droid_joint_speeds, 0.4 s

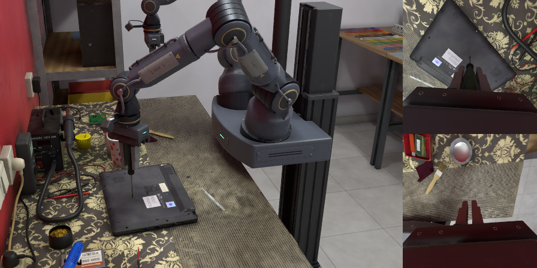R joints 0 3 -23 112 -20 59 -13, 341 -377 233, 0 0 -100, 0 -100 0, 8. L joints 20 38 21 93 -40 57 65, 499 260 130, -1 0 -100, 68 -73 0, 26. Torso joints 498. Base. Camera 588 1452 747, -22 -89 -41, -97 23 1

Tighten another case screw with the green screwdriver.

[0.00, 0.00, 0.00, 0.00, 0.00, 0.00, 0.00, 0.92, -0.30, -0.05, -0.42, -0.01, 0.27, -0.11, 1.86, 1.00, -0.001, 0.000, 0.000, 0.000]
